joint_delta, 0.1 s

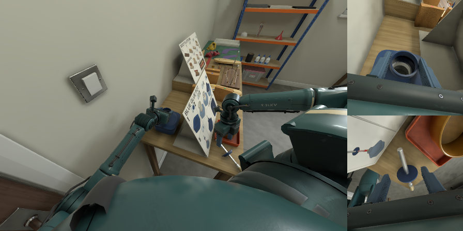R joints 96 89 -124 122 -99 78 -150, 259 -393 939, -23 -2 -97, 8 -100 0, 66. L joints 37 -8 -53 72 20 -39 5, 538 -213 979, 56 -68 -47, -78 -63 -1, 57. Torso joints 498. Base. Head -27 46. Camera 101 -36 1427, 62 -32 -72, -45 -89 0

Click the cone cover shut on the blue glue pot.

R492492496492497488500470 L499499498493500506498490 B500500500 E501500
